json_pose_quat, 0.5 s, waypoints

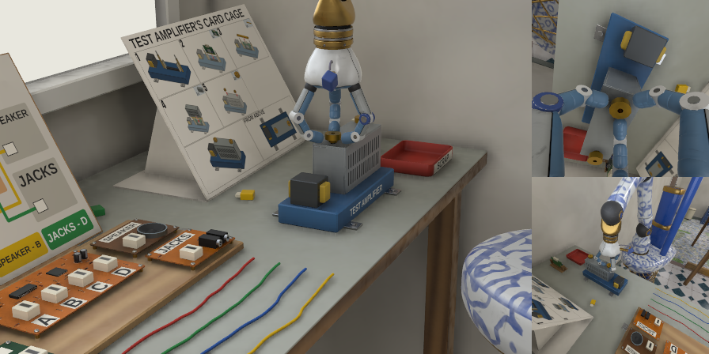R 451 127 114, 0 0 -100, 98 17 0, 33, tips 0 -24 133, 21 13 132, -21 12 132. Camera -462 1105 503, 70 -64 -32, -68 -73 -2
{"arm": {"position": [0.451, 0.127, 0.114], "rotation": [0.003, 0.643, 0.766, -0.001], "gripper": 0.033, "thumb": [0.000, -0.024, 0.133], "index": [0.021, 0.013, 0.132], "middle": [-0.021, 0.012, 0.132]}}

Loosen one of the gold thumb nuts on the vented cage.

{"arm": {"position": [0.451, 0.126, 0.114], "rotation": [0.003, 0.963, 0.269, 0.003], "gripper": 0.034, "thumb": [0.000, -0.025, 0.133], "index": [0.021, 0.012, 0.132], "middle": [-0.022, 0.012, 0.132]}}
